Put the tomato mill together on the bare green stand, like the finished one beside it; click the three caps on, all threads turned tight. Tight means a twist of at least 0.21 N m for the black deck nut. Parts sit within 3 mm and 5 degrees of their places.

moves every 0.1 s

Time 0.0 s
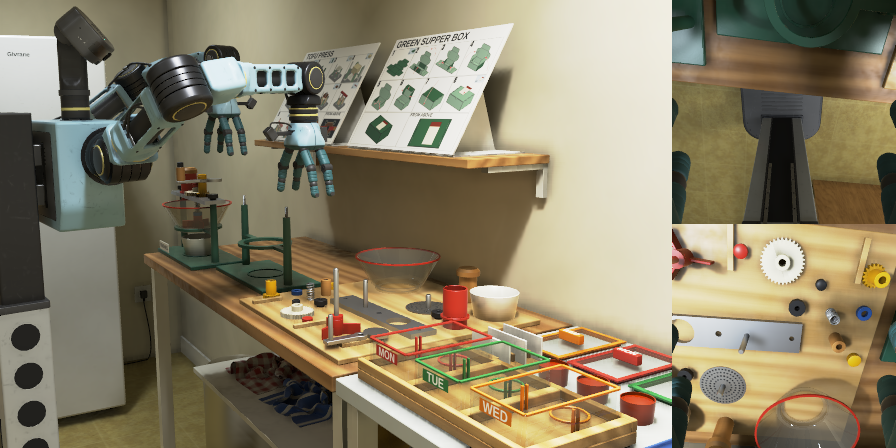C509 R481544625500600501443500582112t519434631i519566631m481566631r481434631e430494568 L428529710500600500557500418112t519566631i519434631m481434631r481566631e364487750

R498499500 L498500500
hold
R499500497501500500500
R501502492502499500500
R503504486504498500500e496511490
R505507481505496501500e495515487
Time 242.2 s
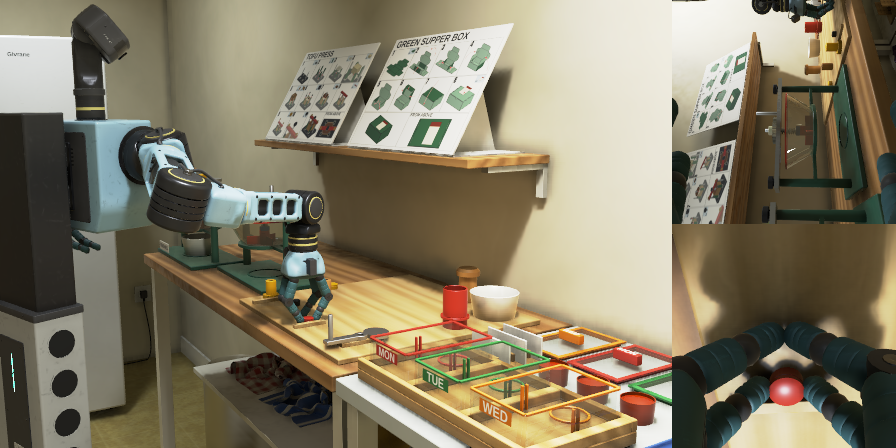C509 R480607610500600500590500543000t518492629i519509629m481519631r481484631e432540552 L339574712588497452504600500112t519566631i519434631m481434631r481566631e256519703

Rt500505498i500493497m500488496r500512496
Rt500511495i500485492m500480491r500520491
Rt500511495i500483492m500478491r500522490
Rt500504498i500493497m500487495r500513495
Rt500498501i500503501m500497499r500503499
Rt500497501
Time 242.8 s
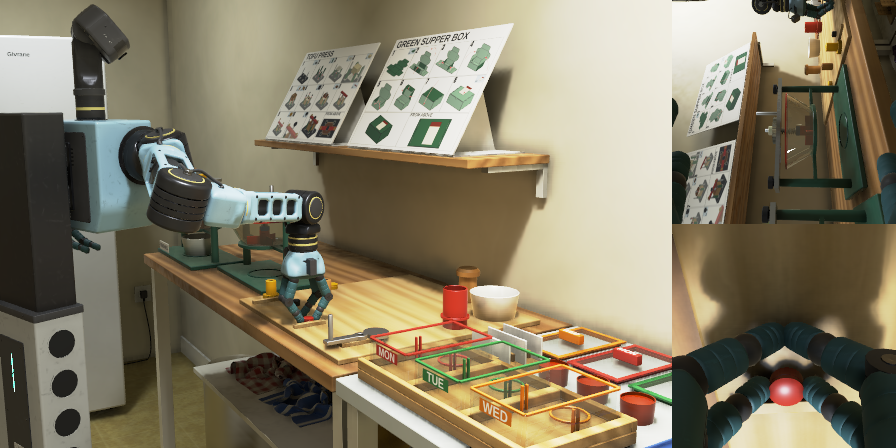C509 R480607610500600500590500543000t518494629i519508629m481518630r481484631e432540552 L339574712588497452504600500112t519566631i519434631m481434631r481566631e256519703

hold
Rt500502499i500497499m500492498r500507497
Rt500508497i500489495m500484495r500516494
Rt500512494i500483491m500478491r500522490
Rt500508496i500488494m500482493r500518492
Rt500501500i500498499m500492497r500508497
Rt500497501i500503501m500497499r500503499
Rt500497501
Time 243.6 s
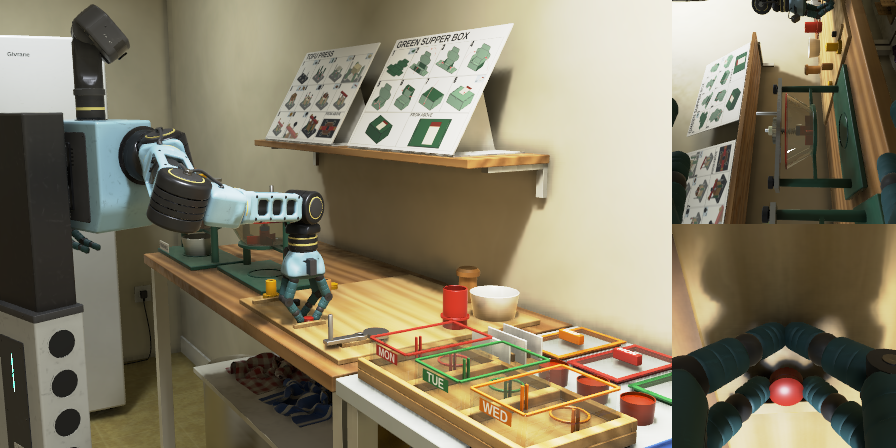C509 R480607610500600500590500543000t518494629i519508629m481518631r481485631e432540552 L339574712588497452504600500112t519566631i519434631m481434631r481566631e256519703

Rm500496499
Rt500505498i500493497m500488496r500512496
Rt500511495i500485492m500480492r500520491
Rt500512495i500483492m500478491r500522490
Rt500504498i500493497m500487495r500513495
Rt500497501i500503501m500497499r500503499
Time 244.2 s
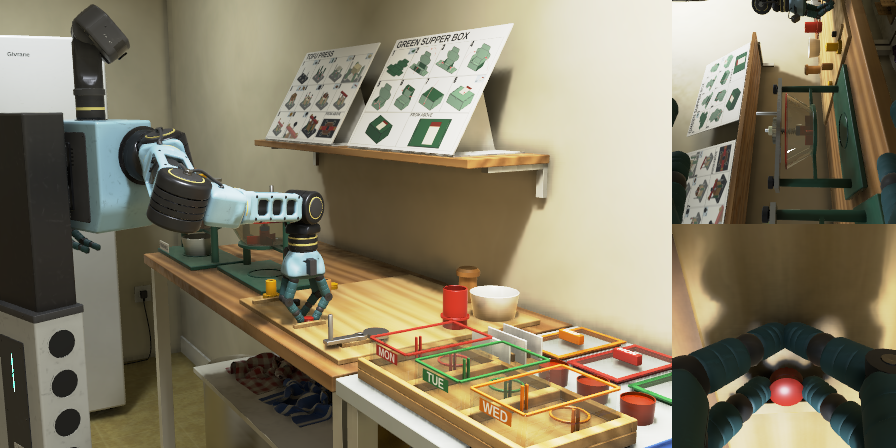C509 R480607610500600500590500543000t518495629i519506628m481518631r481485631e432540552 L339574712588497452504600500112t519566631i519434631m481434631r481566631e256519703

Ri500503501
Rm500496499
Rt500501500i500500501m500495498r500505498
Rt500506498i500491496m500486495r500513495
Rt500512495i500483492m500478491r500521491
Rt500510495i500484492r500521491
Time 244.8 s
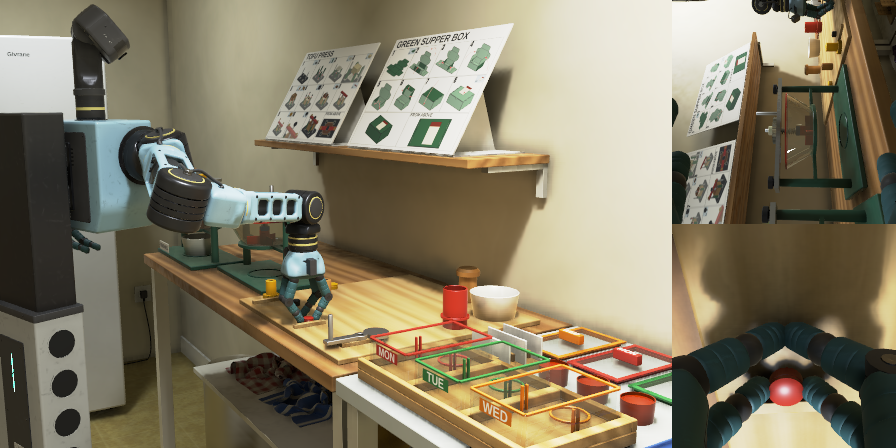C509 R480607610500600500590500543000t518495629i519506628m481517630r481485631e432540552 L339574712588497452504600500112t519566631i519434631m481434631r481566631e256519703

Rt500503499i500495498m500489497r500511496
Rt500497501i500503501m500497499r500503499
hold
hold
Rt500502499i500496498m500491497r500509497
Rt500508496i500488494m500483494r500517493
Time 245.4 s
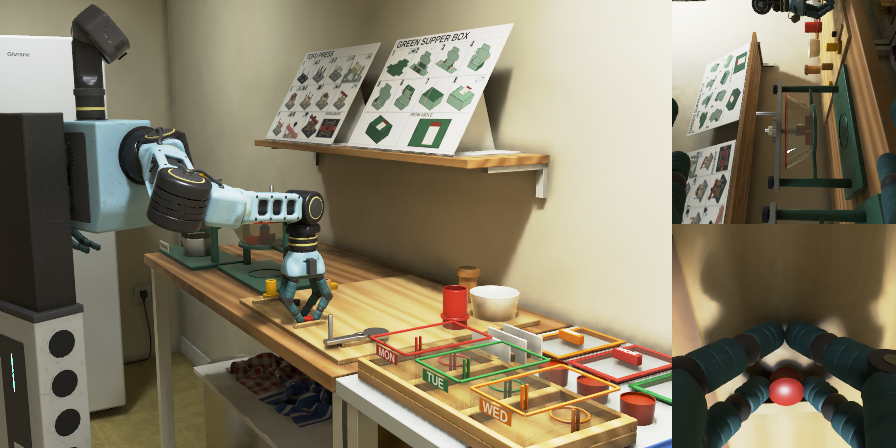C509 R480607610500600500590500543000t518493629i519507629m481518631r481484631e432540552 L339574712588497452504600500112t519566631i519434631m481434631r481566631e256519703

Rt500512494i500483491m500478491r500522490
Rt500507497i500489495m500483494r500517493
R500493501t501500500i500499500m500493498r500507498
R500484502t500497501i500503501m500497499r500503499
R498474513i500503501
R495468528t500499500i500501500m500495498r500505498e520499506
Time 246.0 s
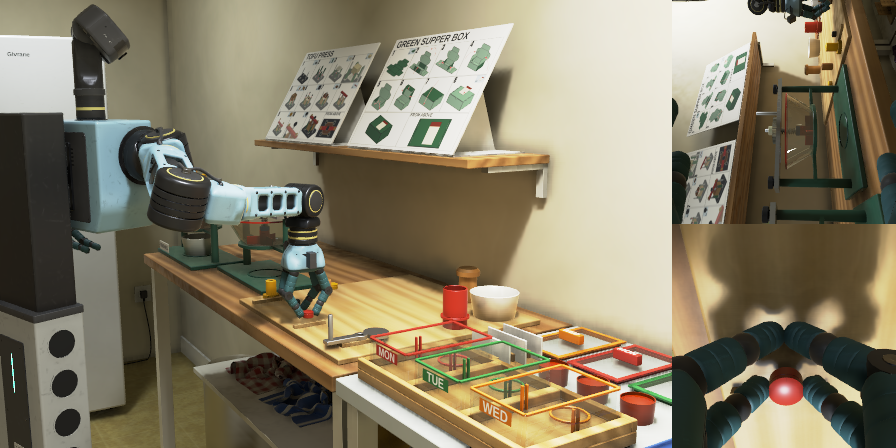C509 R480602611500600500590500543000t518492629i519508629m481518631r481484631e432540552 L339574712588497452504600501112t519566631i519434631m481434631r481566631e256519703

R493464542t500506497i500492496m500486495r500514494e534499512
R492463550t500512495i500483492m500478491r500522490e543497517
R492463552t500511495i500484492m500478491e549493524
R492462553t500506498i500491496m500484494r500516494
R492462553t500499500i500501500m500495498r500506498
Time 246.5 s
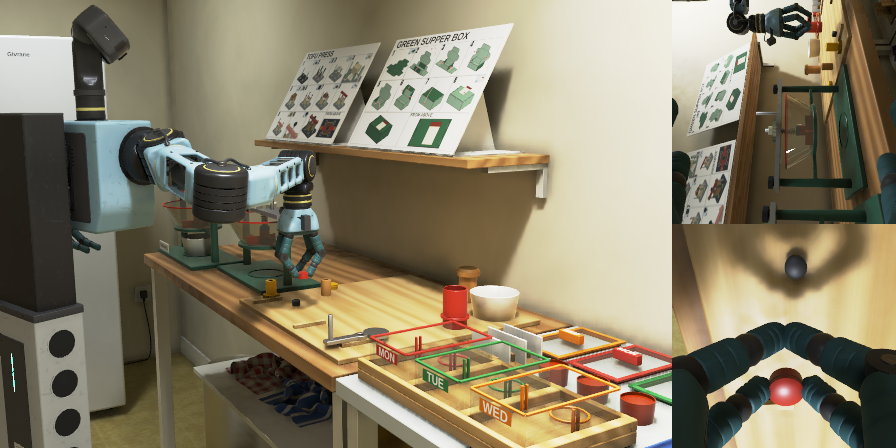C509 R477586632500600500590500543000t519495629i519506628m481517631r481485630e450537560 L339574712588497452504600500112t519566631i519434631m481434631r481566631e256519702

R491462553t500497501i500503501m500497499r500503499
R491462553i500503501
R490462553t500499500i500501500m500495498r500505498
R491462553t500506498i500491496m500486495r500514495
R491462553t500512494i500483491m500478491r500521490
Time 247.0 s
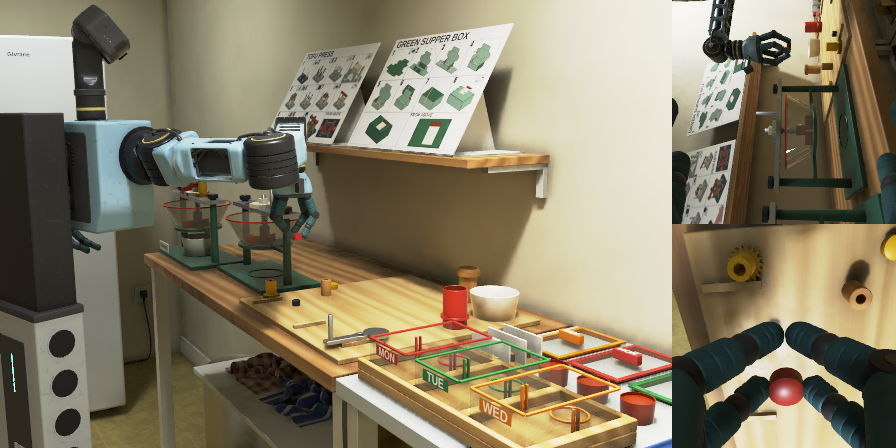C509 R473570654500600499590500543000t518493629i519508628m481518630r481484631e470525579 L339575712588496452504600500112t519566631i519434631m481434631r481566631e256519703

R491461553i500484492m500478491r500522490
R490461553501500500500t500506497i500491495m500484494r500516493
R490461553t500499501i500501500m500495498r500506498e512465554
R490462553t500497501i500504501m500497499r500503499e506464554
R491462552t500497501i500503501e501467553
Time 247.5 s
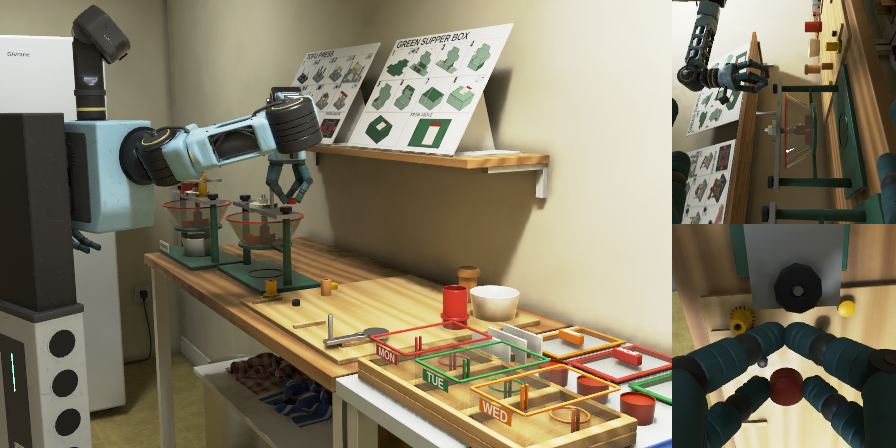C509 R469553677500600499590500543000t518493629i519508628m481518631r481484631e478510603 L339575712588496452504600500112t519566631i519434631m481434631r481566631e256519702

R491462552t500499501i500501501m500495499r500505499
R488467553t500506498i500491497m500486496r500514495
R483475555t500512494i500483491m500478491r500521490
R476490554t500511494i500484491r500522490
R469506551t500506497i500491496m500484494r500516494
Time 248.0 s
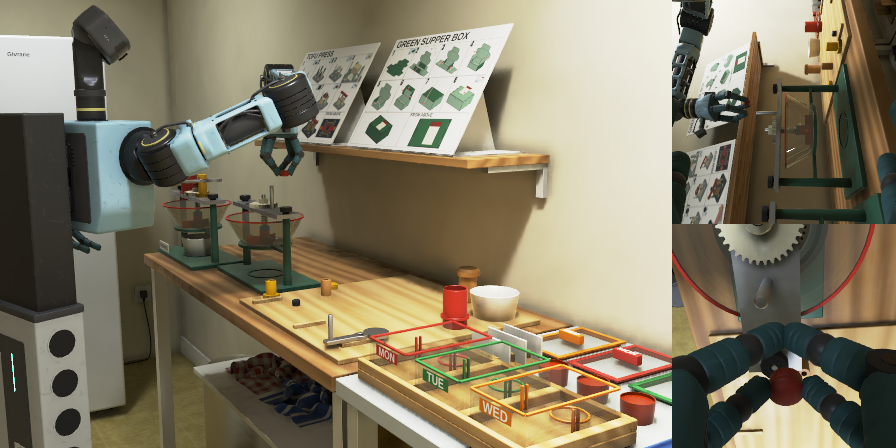C509 R462540701500600499590501543000t518495629i519506628m481517631r481485630e475499627 L339575712588496452504600500112t519566631i519434631m481434631r481566631e256519702

R466518546t500499501i500501501m500494498r500506498e487497546
R466524542t500497501i500504501m500497499r500503499e486500543
R474525531i500503501
R483524519t500499500i500501500m500495498r500505498
R493518508t500506497i500491496m500486495r500514494
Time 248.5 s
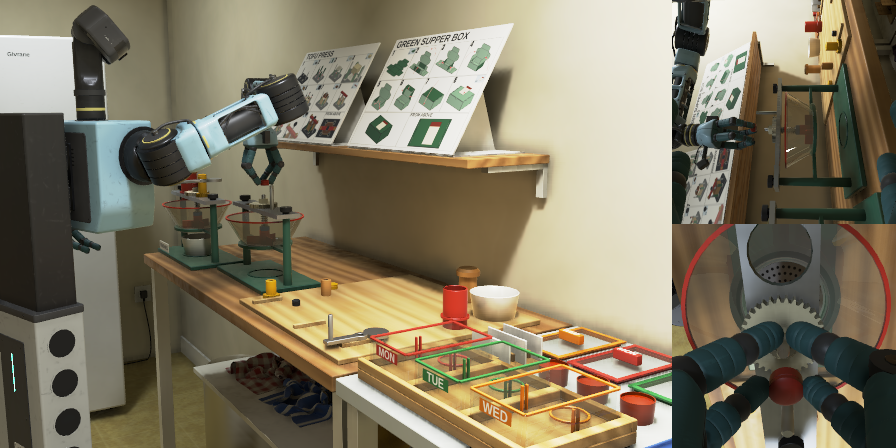C509 R449549718500600499590500543001t518492630i519509629m481518631r481484631e469499644 L339575712588496452504600500112t519566631i519434631m481434631r481566631e256519702

Rt500512494i500483491m500478491r500522490
R500504499m500478491
Rt500506498i500491496m500484494r500516494
R500500499t500499501i500501501m500494498r500506498
Rt500497501i500504501m500497499r500503499
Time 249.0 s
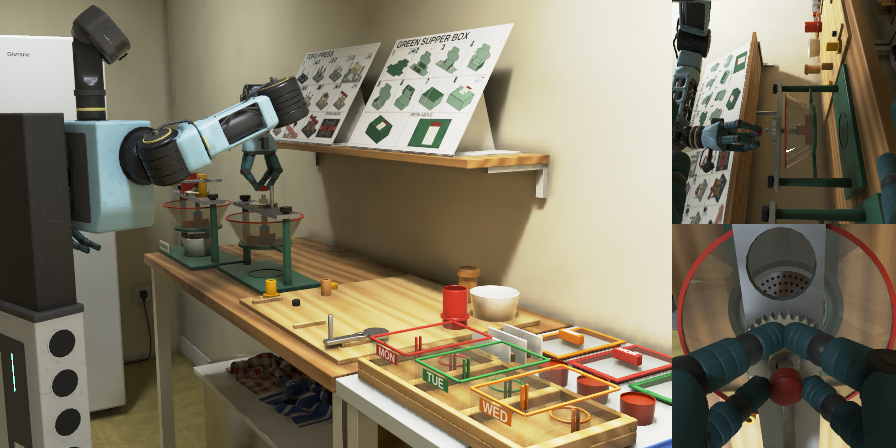C509 R449552719500600500590500543000t518494629i519507628m481517631r481485631e469500645 L339575712588496452504600500112t519566631i519434631m481434631r481566631e256519702

Ri500503501
Rt500499500i500501500m500495498r500505498
R501499496t500506498i500491496m500486495r500514495
Rt500512495i500483492m500478491r500521491
Rt500511495i500484492m500478491r500522490
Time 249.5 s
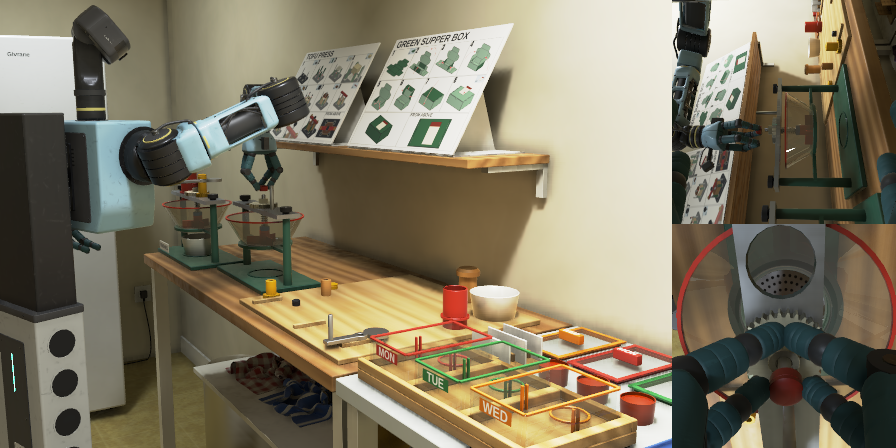C509 R449552719500600500590500543000t518495629i519506628m481517630r481485630e470500645 L339575712588496452504600500112t519566631i519434631m481434631r481566631e256519702

Rt500506497i500491496m500484494r500516494
Rt500499500i500501500m500495498r500506498
Rt500497501i500504501m500497499r500503499
Rr500504499
Rt500499500i500500501m500494498r500506498
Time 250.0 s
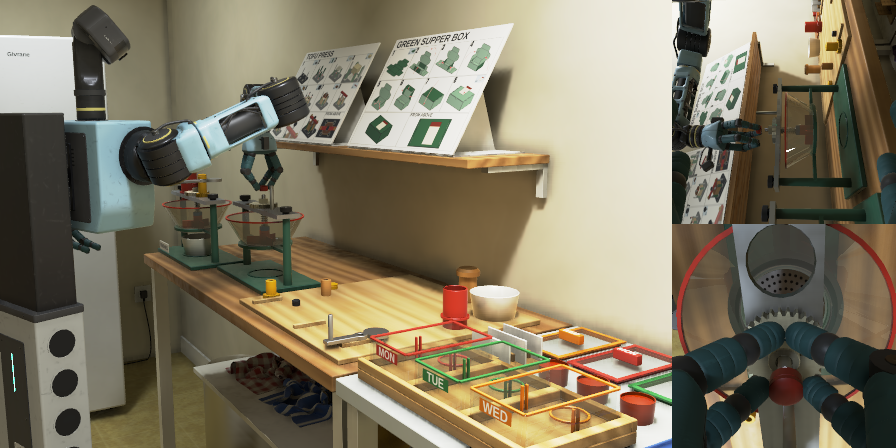C509 R449552719500600500590500543000t518493629i519509629m481518631r481484631e470500645 L339575712588496452504600500112t519566631i519434631m481434631r481566631e256519702

Rt500506497i500490496m500486495r500514494
Rt500512494i500482491m500478491r500522490
Rt500510495i500485492m500479491
Rt500503499i500496498m500489496r500511496
Rt500497501i500503501m500497499r500503499
Ri500504501
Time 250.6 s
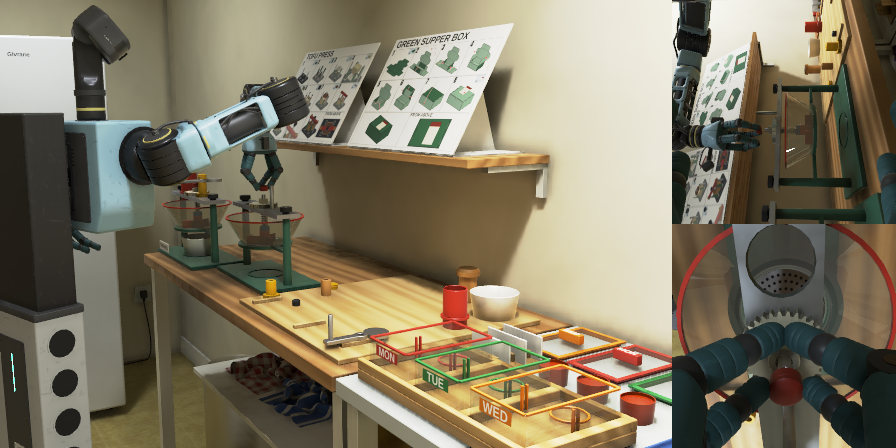C509 R449552718500600500590500543000t519493629i519508629m481518630r481484631e470500645 L339575712588496452504600500112t519566631i519434631m481434631r481566631e256519702

Rt500498501
Rt500503499i500496498m500491497r500509497
Rt500509496i500487494m500482493r500518493
Rt500512495i500482492m500478491r500522490
Rt500507497i500489495m500483494r500517493
Rt500500501i500499500m500493498r500507498
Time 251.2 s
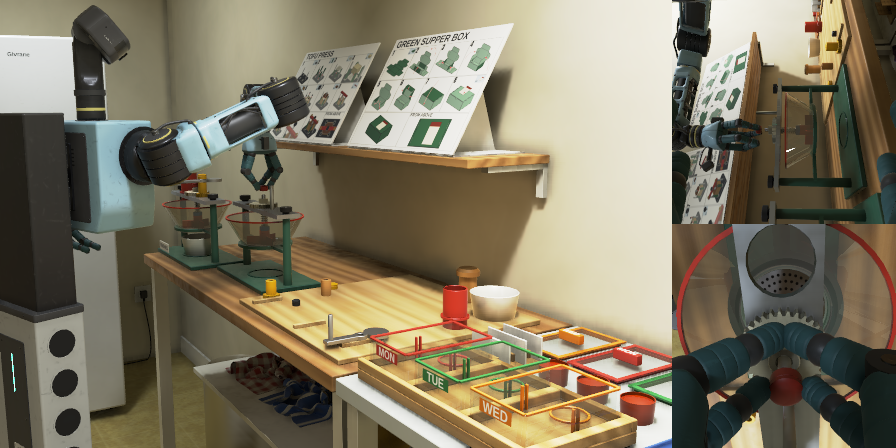C509 R449552718500600500590500543000t518495629i519506628m481517630r481485631e470500645 L339575712588496452504600500112t519566631i519434631m481434631r481566631e256519702

Rt500497501i500503501m500497499r500503499
Ri500503501
hold
Rt500505498i500493497m500488496r500512496
Rt500511495i500485492m500480492r500520491
Rt500511494i500483491m500478490r500522489
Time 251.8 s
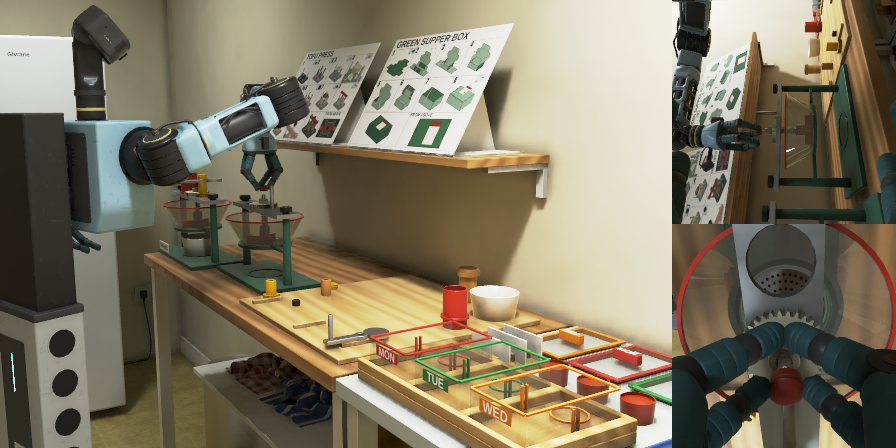C509 R449552718500600500590500543000t518495629i519506628m481517631r481485631e470500645 L339575712588496452504600500112t519566631i519434631m481434631r481566631e256519702

Rt500504498i500493497m500487495r500513495
Rt500497501i500503501m500497499r500503499
hold
Rt500498501i500503501m500496499
Rt500503499i500496499m500490497r500509497
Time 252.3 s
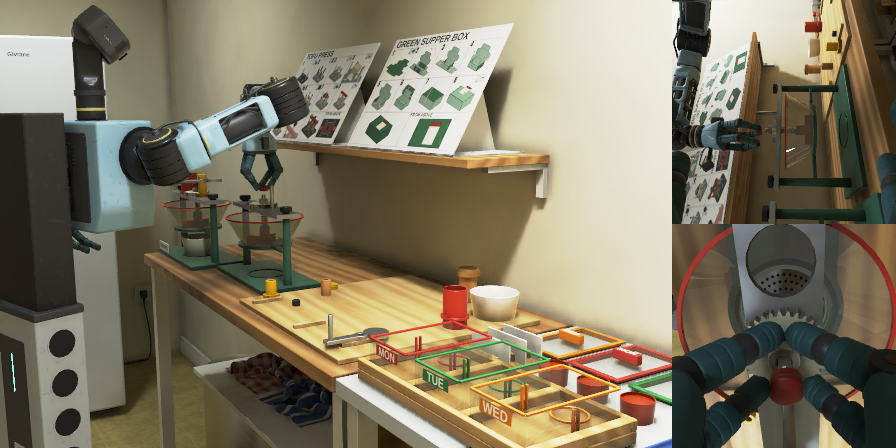C509 R449552718500600500590500543000t518492630i519509629m481518631r481484631e470500645 L339575712588496452504600500112t519566631i519434631m481434631r481566631e256519702

Rt500509496i500487494m500482493r500517493
Rt500512494i500483491m500478490r500522489
Rt500507497i500490495m500484494r500516493
Rt500499500i500501500m500495498r500506498
Rt500497501i500503501m500497499r500503499
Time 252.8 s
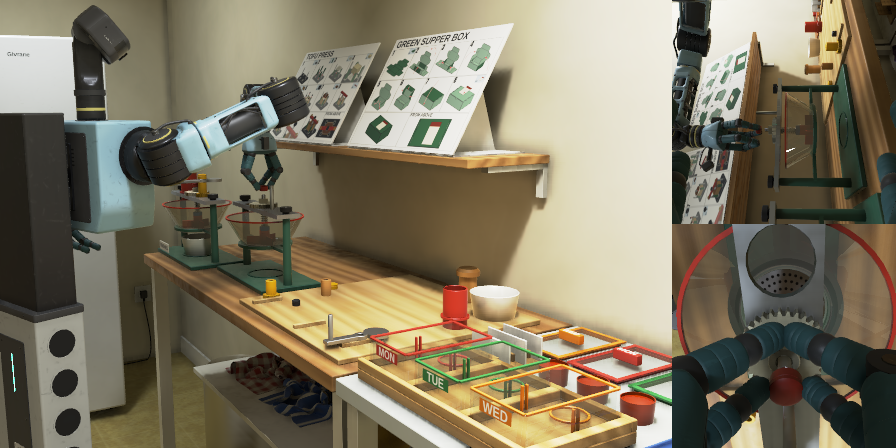C509 R449552718500600500590500543000t519494629i519507628m481518630r481485631e470500645 L339575712588496452504600500112t519566631i519434631m481434631r481566631e256519702

Ri500503501
Rr500504499
Rt500505498i500493497m500488496r500512496
Rt500511495i500485492m500480492r500520491
Rt500512495i500483492m500478491r500522490
Rt500507497i500490495m500483493r500517493
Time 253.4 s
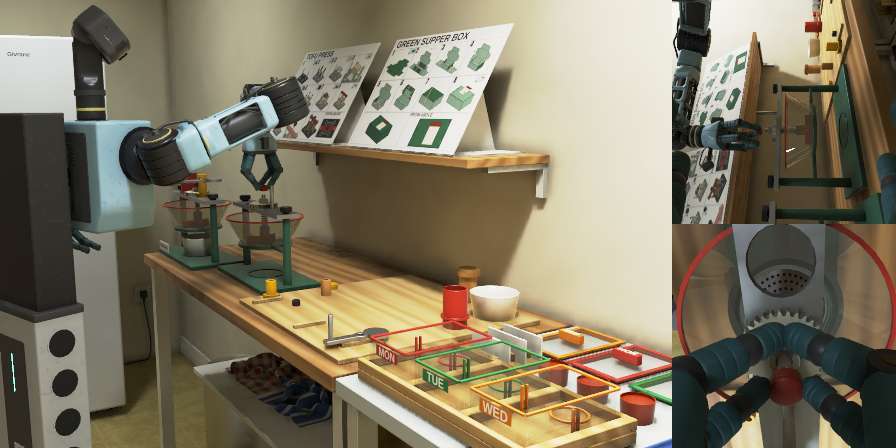C509 R449552718500600500590500543000t519495628i519506628m481517630r481485630e470500645 L339575712588496452504600500112t519566631i519434631m481434631r481566631e256519702

Rt500499500i500499500m500493498r500507498
Rt500497501i500503501m500497499r500503499
Ri500503501
R500501499
R499504499t500505498i500492497m500487496r500513495
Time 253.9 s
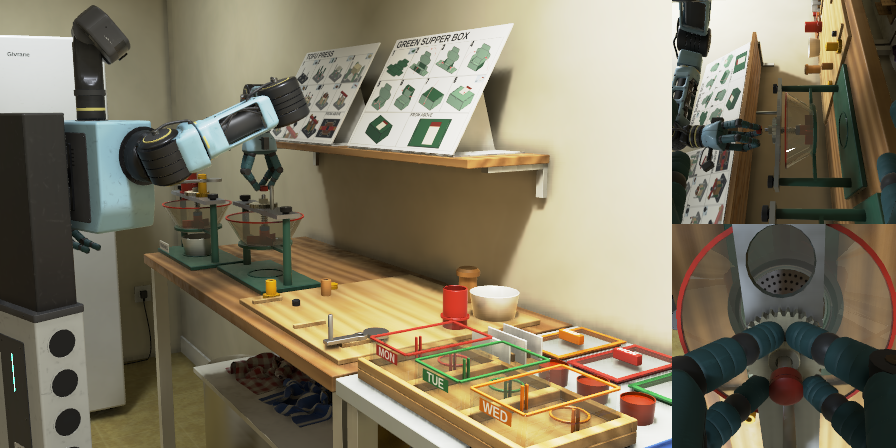C509 R449552719500600500590500543000t518493629i519509629m481518631r481484631e470500645 L339575712588496452504600500112t519566631i519434631m481434631r481566631e256519702

R499505499t500511495i500484492m500479491r500521491
Rt500511495i500483492m500478491r500522490
R500502498t500507497i500490495m500483493r500517493
R500503498t500499500i500500499m500493498r500507498
R500504498t500497501i500504501m500497499r500503499
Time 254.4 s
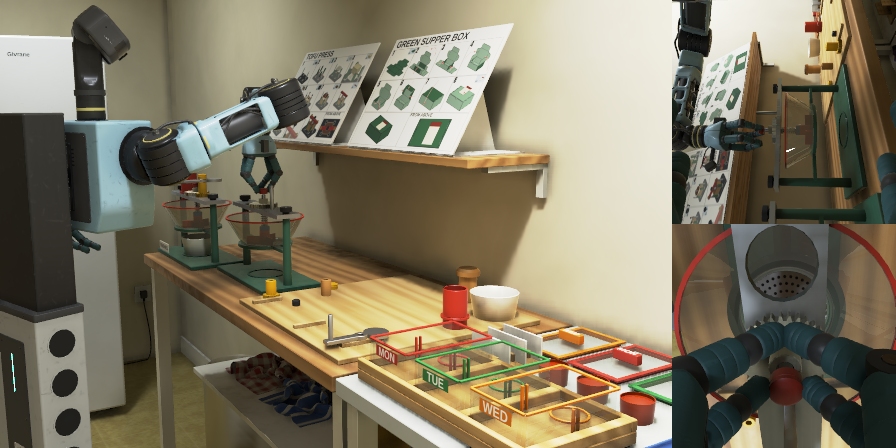C509 R449554719500600500590500543000t518494629i519507628m481518631r481485631e470501645 L339575712588496452504600500112t519566631i519434631m481434631r481566631e256519702

R500505498
Ri500502501
Rt500505498i500492497m500487496r500513495
R500500499t500511494i500484492m500479491r500521490
Rt500511494i500483491m500478490r500522489
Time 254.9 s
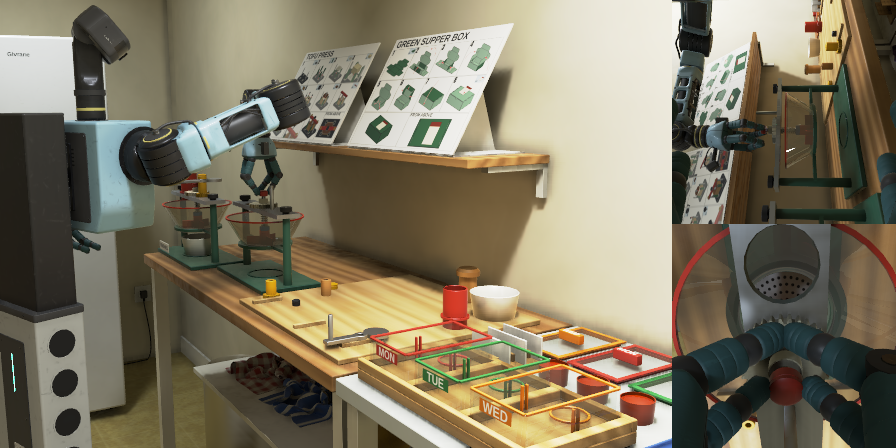C509 R449555719500600500590500543000t519495628i519506628m481517631r481485630e470502645 L339575712588496452504600500112t519566631i519434631m481434631r481566631e256519702

Rt500507497i500490495m500483493r500517493
Rt500499501i500500501m500493498r500506498
Rt500497502i500504502m500497499r500503499
Ri500503501
Rt500499500i500501500m500495498r500505498
Rt500506497i500491496m500486495r500514495
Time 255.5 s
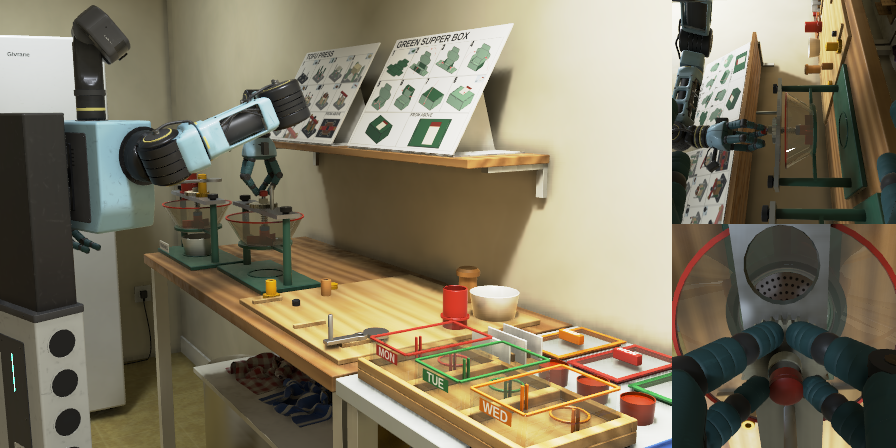C509 R449555719500600500590500543000t518492630i519509629m481518631r481484631e470502645 L339575712588496452504600500112t519566631i519434631m481434631r481566631e256519702

Rt500512494i500483491m500478491r500521490
Ri500484491r500522490
Rt500504498i500494497m500487495r500513495
Rt500497501i500503501m500497499r500503499
Ri500504501
Ri500503501
